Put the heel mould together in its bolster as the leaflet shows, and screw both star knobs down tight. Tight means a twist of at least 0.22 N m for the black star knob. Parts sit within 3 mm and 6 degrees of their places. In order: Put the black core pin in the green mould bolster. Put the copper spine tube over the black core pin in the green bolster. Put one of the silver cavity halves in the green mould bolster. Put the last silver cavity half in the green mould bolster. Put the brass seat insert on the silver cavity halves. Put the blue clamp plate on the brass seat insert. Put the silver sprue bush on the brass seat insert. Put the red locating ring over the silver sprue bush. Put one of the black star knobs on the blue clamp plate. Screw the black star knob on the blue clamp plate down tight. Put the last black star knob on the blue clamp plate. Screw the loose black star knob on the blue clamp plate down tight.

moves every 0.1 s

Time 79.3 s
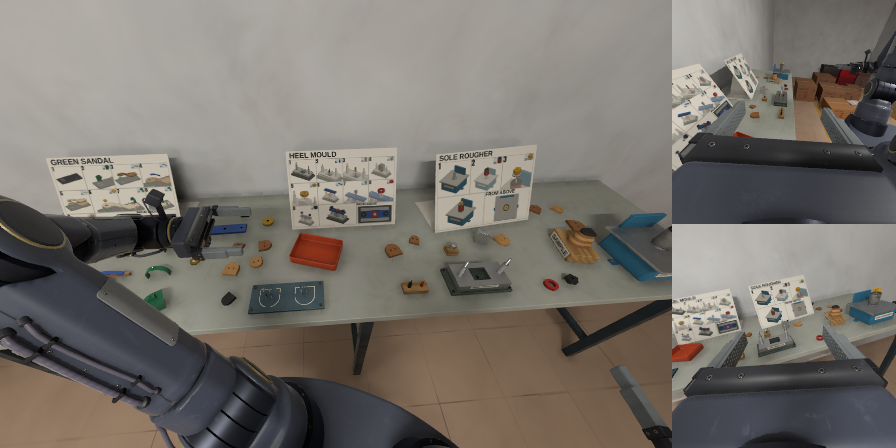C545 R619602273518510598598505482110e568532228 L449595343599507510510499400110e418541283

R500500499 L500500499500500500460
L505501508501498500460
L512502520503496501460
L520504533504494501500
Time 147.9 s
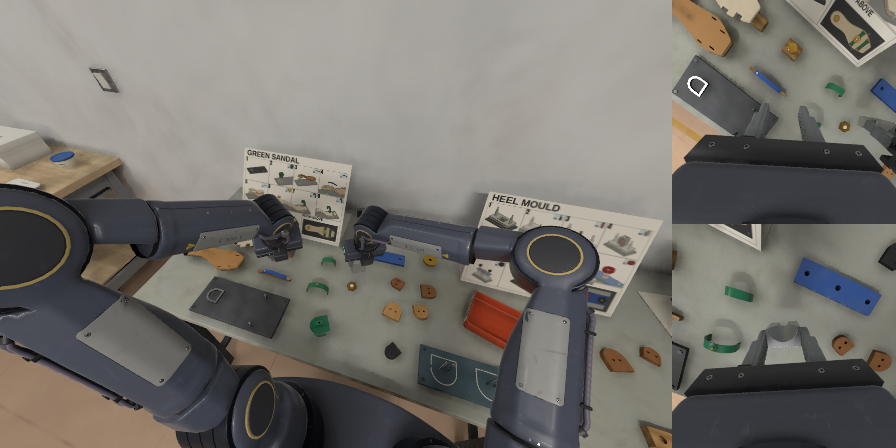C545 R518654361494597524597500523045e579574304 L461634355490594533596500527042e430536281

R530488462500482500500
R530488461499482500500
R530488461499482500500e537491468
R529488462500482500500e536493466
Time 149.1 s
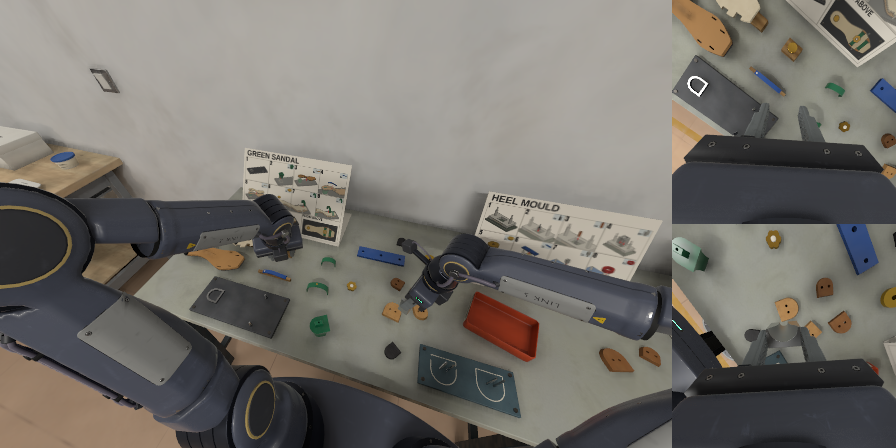C545 R545643325482597516568500573045e612564266 L461634355490594533596501527042e430536282

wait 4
R499499499
hold
hold
hold
B500498499
B500492496
B500483491
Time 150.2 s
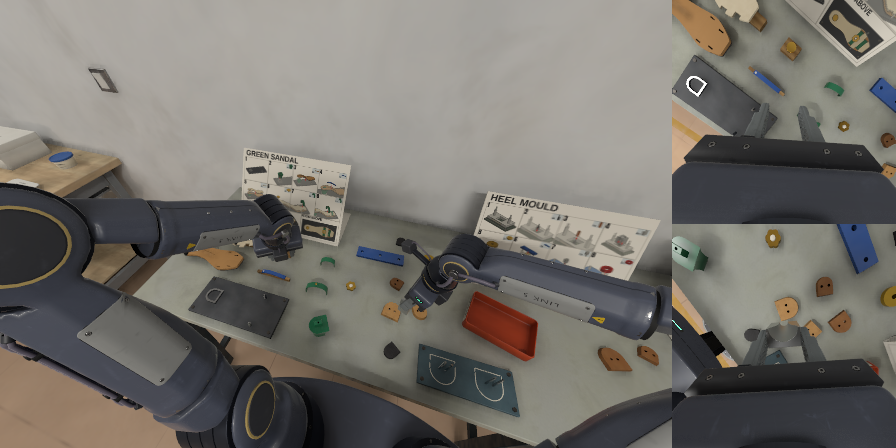C545 R545643325483597516568500573045e613564266 L461634355490594533596500527042e430536281

B500473486
B500464481
B500456477
B500449474
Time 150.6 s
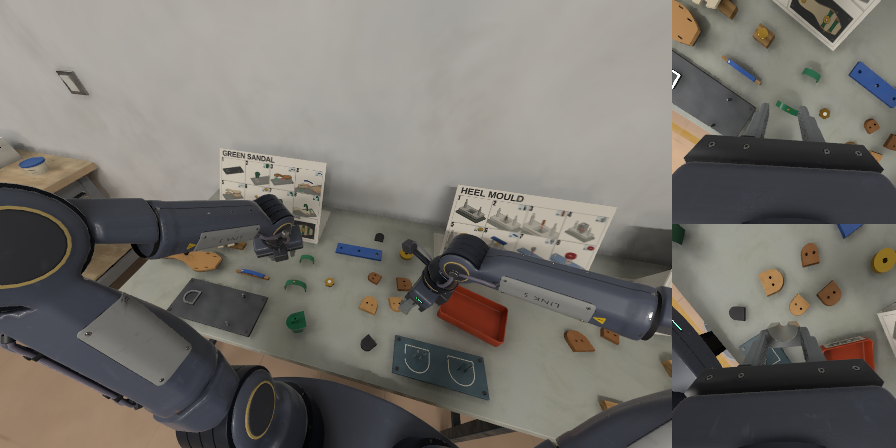C545 R546643325483597516568500573045e612564266 L461634355490594533596500527042e430536281

B499443471
B499438468
B499434466
B499431464
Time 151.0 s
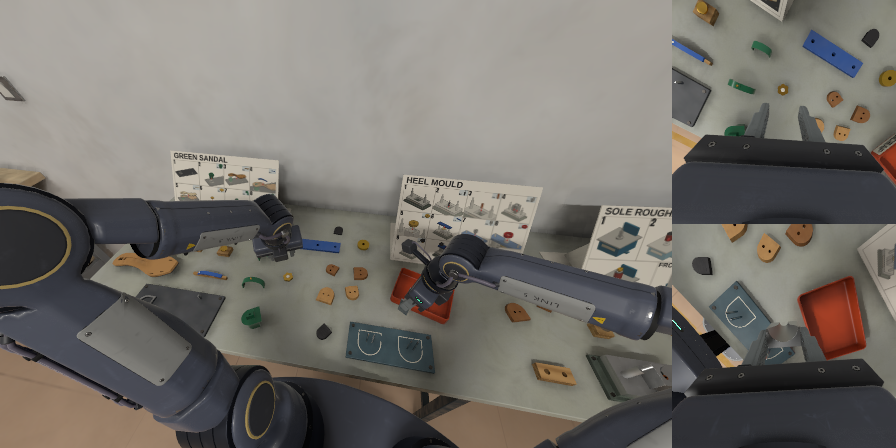C545 R545643325483597516568500573045e612564266 L461634355490594533596500527042e430536281

B498430464
B498428463
B499432464
B499434465
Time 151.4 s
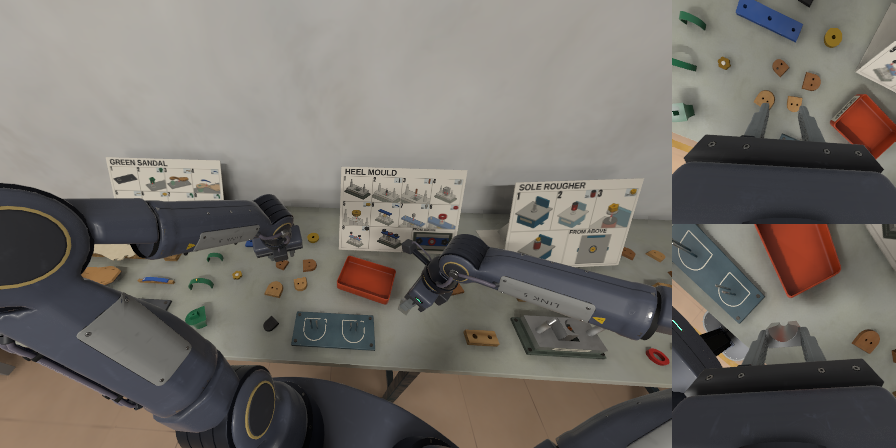C545 R545643325482597516568500573045e611564266 L461634355490594533596501527042e429536282

B499437467
B499439469
B499446473
B500454477
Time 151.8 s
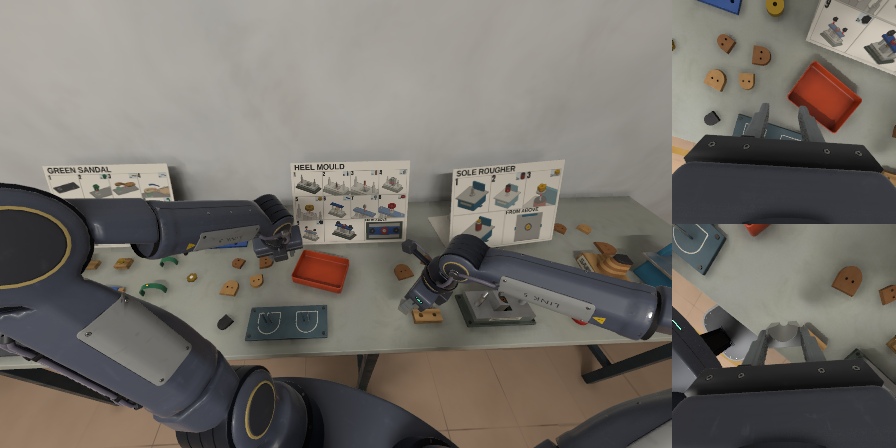C545 R545643325482597516568500573045e611564266 L460634355490594533596501527042e428536282

B500461479
B500470484
B500479489
B500488494
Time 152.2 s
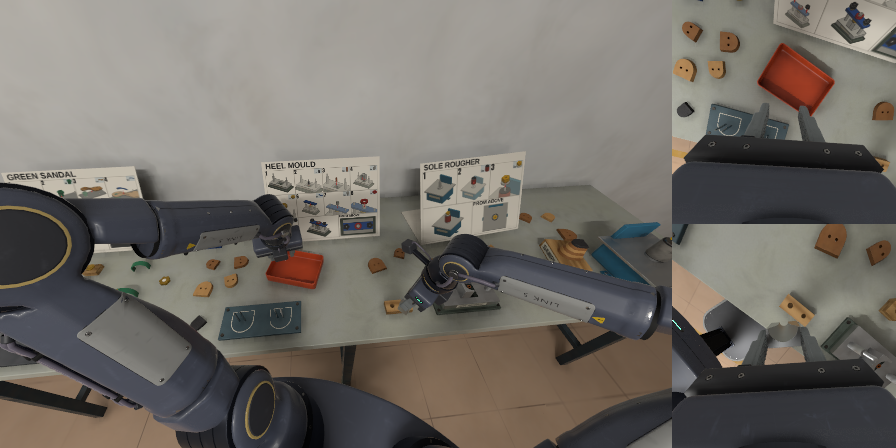C545 R545643325482597516568500573045e611564266 L460634355490594533596501527042e429536282

hold
hold
hold
hold
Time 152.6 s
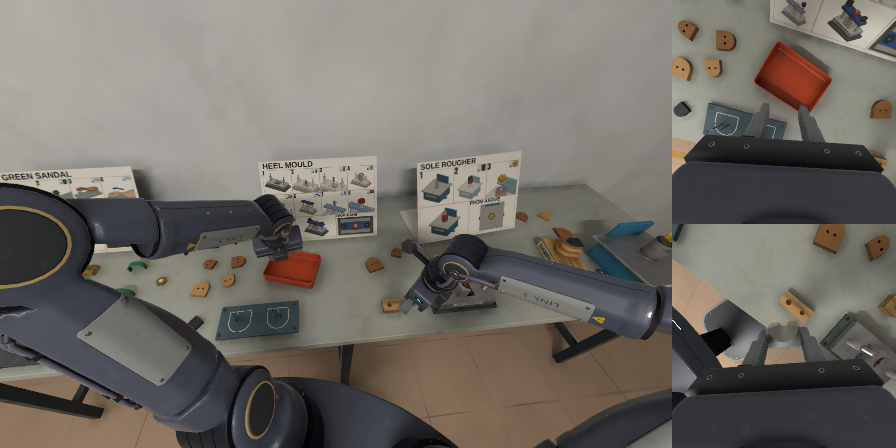C545 R545643325482597516568500573045e612564266 L461634355490594533596501527042e430536282

hold
R512496500500495500500
R526493500500490500500
R539490501500485500500
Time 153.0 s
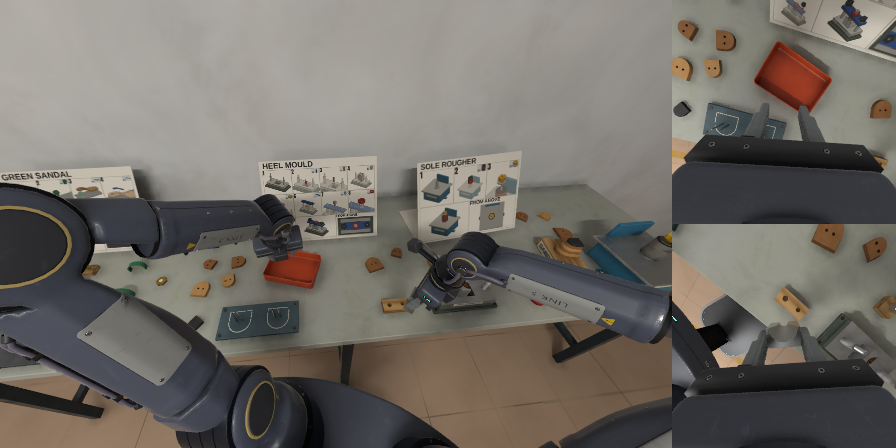C545 R550642326481597515563500578045e615565263 L461634355490594533596500527042e430536282

R546489502500482500500
R548490505500480500500
R546492507500480500500
R545493512500480500500
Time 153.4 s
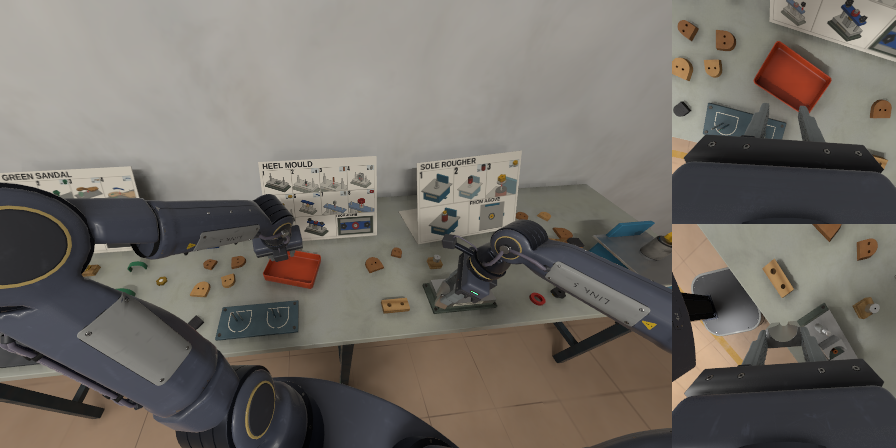C545 R570638328477597509539500592045e622572255 L461634355490594533596500527042e429536282

R544495516500481499500
R542498521500481499500
R541501526500480499500
R537504527500481500500
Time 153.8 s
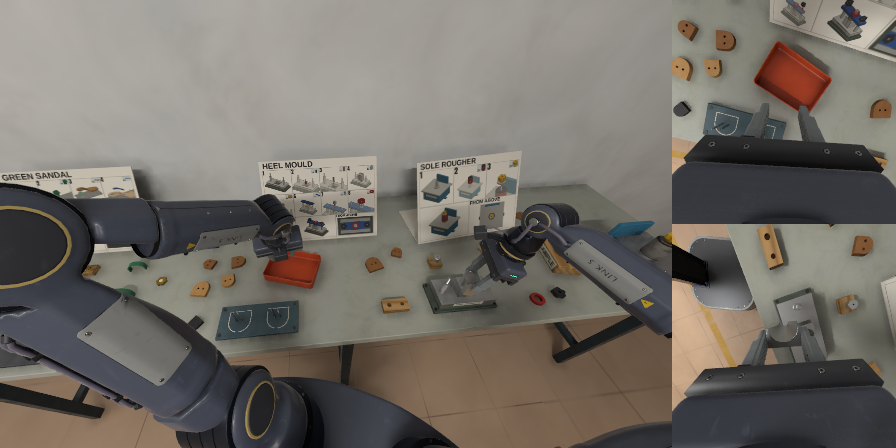C545 R589637336476597502511500599045e625581260 L461634355490594533596501527042e429536282

R533506526500483499500
R524511519501488499500
R513516511501493499500
R505522504
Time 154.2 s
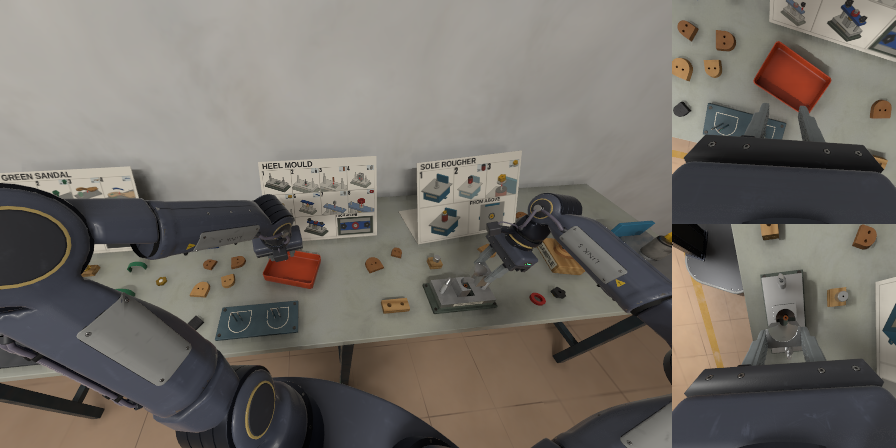C545 R600641344475597498493500600045e625588268 L461634355490594533596501527042e429536281

R501526501500498500500
R500526500
R499523499500500500500e504516502
R499513499
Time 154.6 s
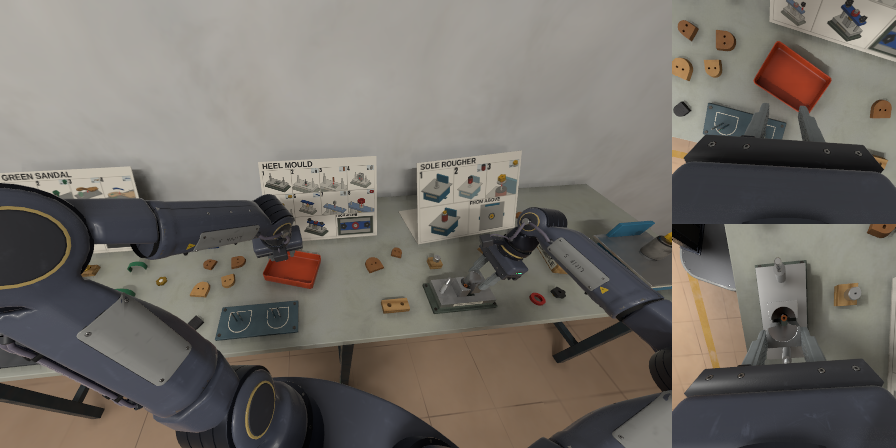C545 R600653345476597497491500600045e626594269 L461634355490594533596501527042e429536281

hold
hold
hold
R497499499503500500500
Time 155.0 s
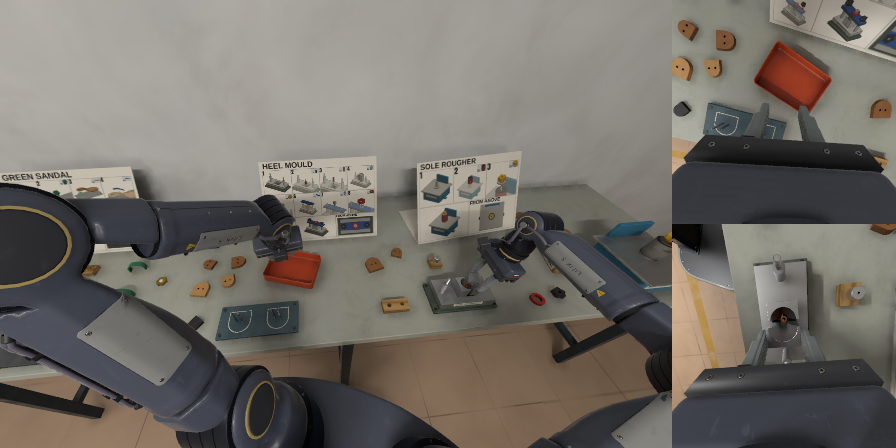C545 R600655345476597498491500600045e627595269 L461634355490594533596501527042e429536281

R495500499506500500500
R495500498506500500500
R496500498505500501500
R498502499
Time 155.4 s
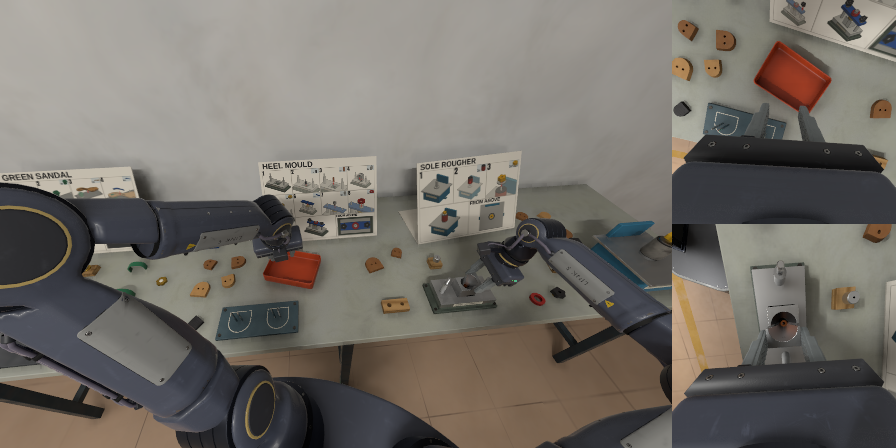C545 R599655345475597506491492599045e628595265 L461634355490594533596501527042e429536282

R499502499
R499501498
R500500497
R500500499497500499500
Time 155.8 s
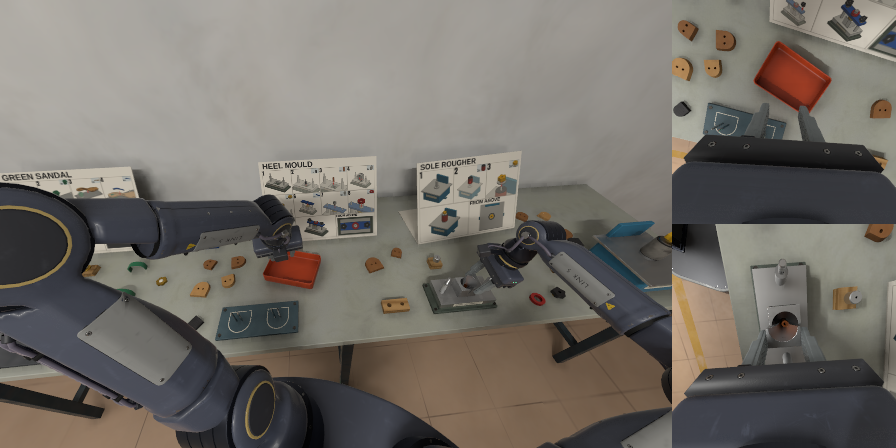C545 R599656344475597506491492599045e629596264 L461634355490594533596501527042e429536282

R500501501494500499500
R500501502493500499500
R500501501496500499500
hold
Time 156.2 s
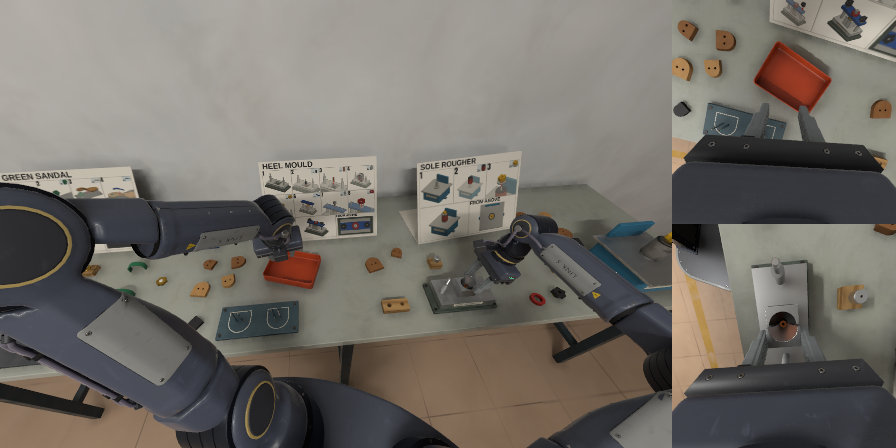C545 R599657345476597498491500600045e627596269 L461634355490594533596501527042e429536281

R500500499
R500500499500500500500
hold
hold
hold
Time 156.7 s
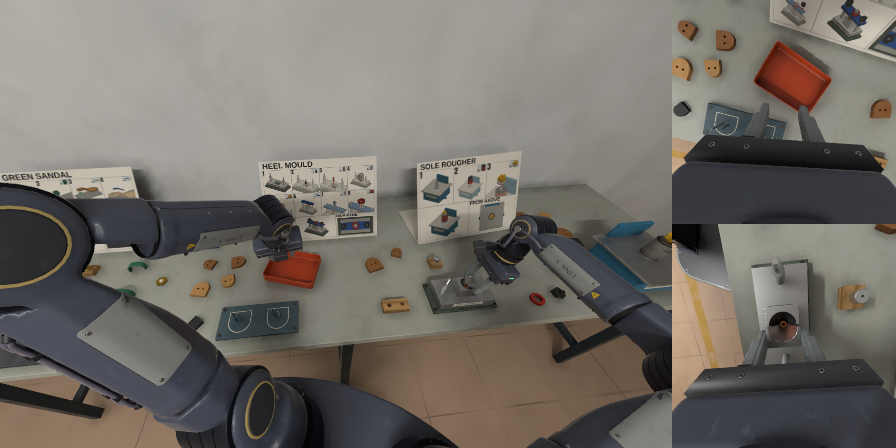C545 R599658345476597498491500600045e627596269 L461634355490594533596501527042e429536282

R500502500
R499506500
R499507499
R500505499
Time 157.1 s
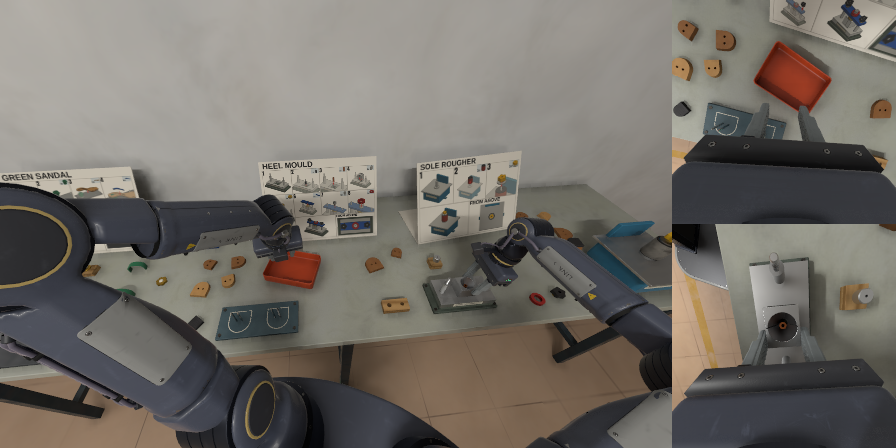C545 R599660345476597498491500600045e627597270 L461634355490594533596501527042e429536282

hold
hold
R499500499500500500515
hold
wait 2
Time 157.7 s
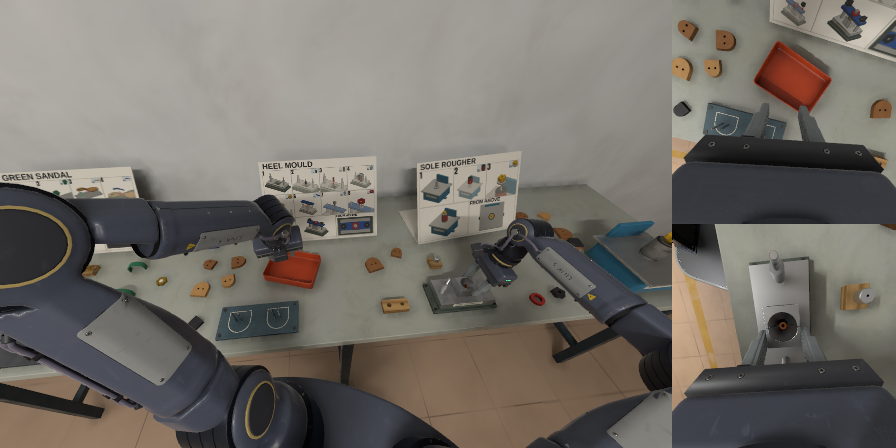C545 R599661345476597498491500600053e627598270 L461634355490594533596501527042e429536282

hold
hold
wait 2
R500485499 L489504509500500500524
R501471497500501500500 L478509519501499500500
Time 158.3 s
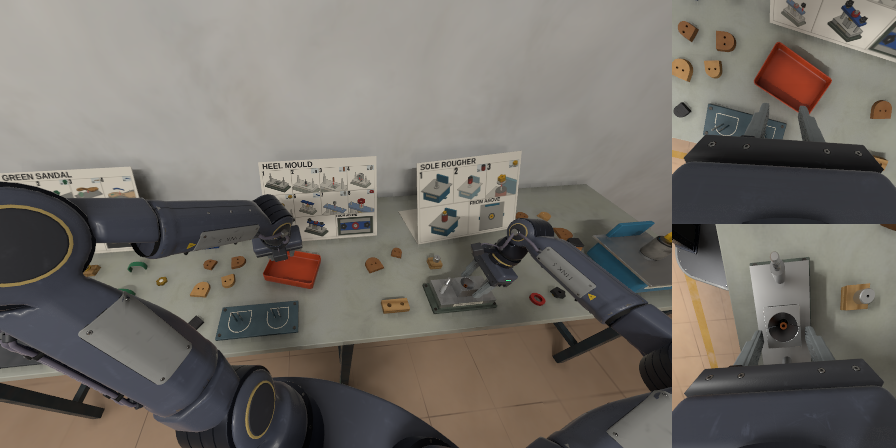C545 R599659345476597498491500600060e627597269 L459635356490594533596501527042e429536283

R506468486500503500500 L469514528
R514472472500505501500 L464517533501499500500
R521479459500506502500 L461518537501498500500
R523485453500507503500 L461517537501498500500
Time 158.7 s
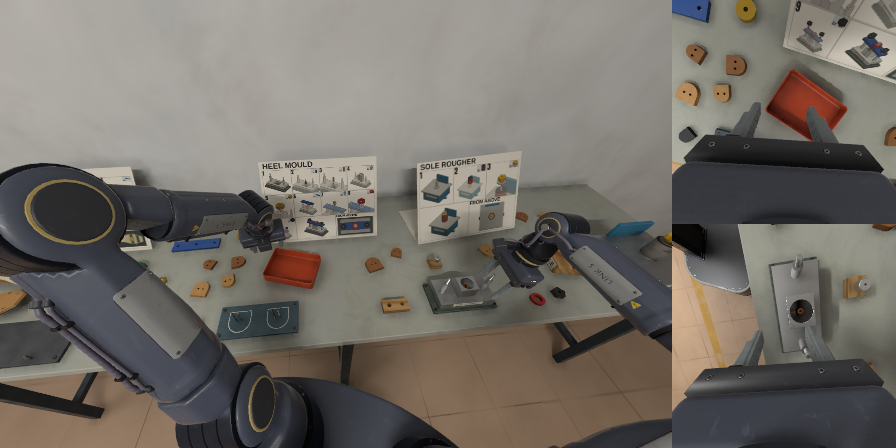C545 R604647335475597499497500600060e629589257 L445642370490594533596500529066e429539293

R525488450500508503500 L460518538501498500500
R524488451500508502500 L460518537502498501500
R525488450500508502500 L460518537
R525488449500508503500e496493447 L460518537501498500500
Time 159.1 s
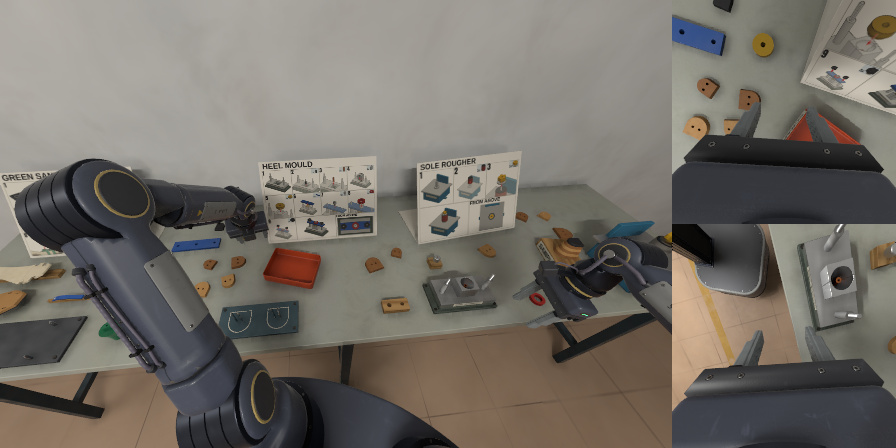C545 R615642314472596503510499600060e630583233 L428650387488593534595501532066e425547306

R524488451500508503500e493494450 L461517537501498500500
R525489451500508503500 L462517536502499500500
R525489451500508502500 L469514530502499500500
R524489452500507502500 L477510522
